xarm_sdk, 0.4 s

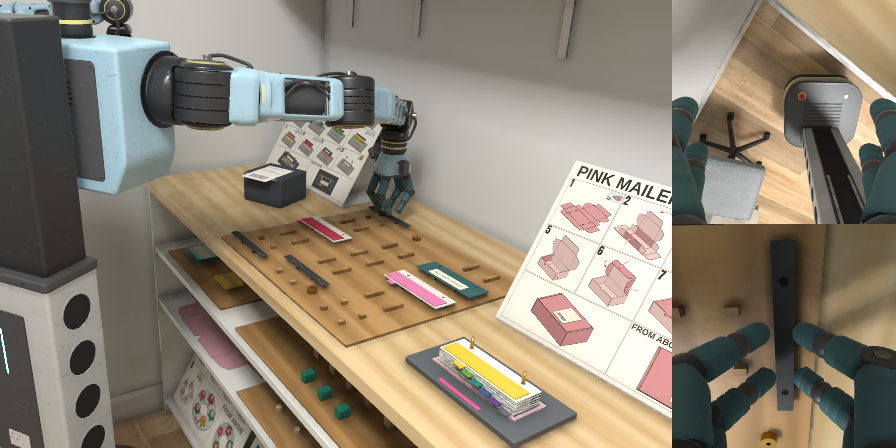R 596 -385 39, -1 1 -100, 82 -57 -1, 15, tips 19 -17 130, 19 14 129, -19 15 129, -19 -14 129. L 416 223 237, 0 0 -100, 0 -100 0, 112, tips 19 66 131, 19 -66 131, -19 -66 131, -19 66 131. Base. Camera -759 -801 538, 86 35 -36, 39 -92 4
right.set_servo_cartesian([596.0, -384.7, 38.7, -179.5, 0.0, 54.9])
right.set_gripper_position(111)
right.move_thumb(18.6, -17.0, 130.0)
right.move_index(18.6, 13.8, 129.3)
right.move_middle(-18.6, 14.8, 129.4)
right.move_ring(-18.6, -13.9, 129.2)
left.set_servo_cartesian([415.7, 222.7, 237.0, 180.0, 0.1, 0.0])
left.set_gripper_position(850)
left.move_thumb(18.6, 66.1, 131.0)
left.move_index(18.6, -66.1, 131.0)
left.move_middle(-18.6, -66.1, 131.0)
left.move_ring(-18.6, 66.1, 131.0)
base.move(0.0, 0.0, 0.0)

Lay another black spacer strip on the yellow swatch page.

right.set_servo_cartesian([595.9, -385.1, 20.6, -179.6, -0.1, 54.9])
right.set_gripper_position(185)
right.move_thumb(18.6, -20.6, 130.7)
right.move_index(18.6, 20.3, 130.7)
right.move_middle(-18.6, 21.1, 130.3)
right.move_ring(-18.6, -20.4, 130.6)
left.set_servo_cartesian([415.6, 222.8, 237.0, 180.0, 0.2, 0.0])
